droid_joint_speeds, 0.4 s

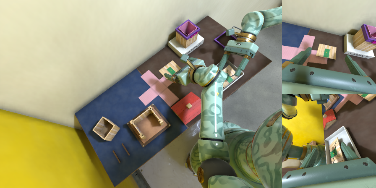R joints 33 45 -65 77 -77 75 -92, 347 -164 57, -24 85 -47, 82 -8 -56, 76. L joints 21 0 -51 84 -5 -71 -108, 509 -19 81, 76 -8 -65, -11 -99 -1, 110. Torso joints 416. Base. Camera 284 262 712, 37 -12 -92, -67 -72 -17

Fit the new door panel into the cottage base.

[0.03, 0.05, 0.01, 0.00, 0.02, 0.07, -0.04, 0.31, 0.09, -0.02, -0.02, -0.23, -0.03, 0.18, 0.03, 0.03, 0.000, 0.000, 0.000, 0.000]
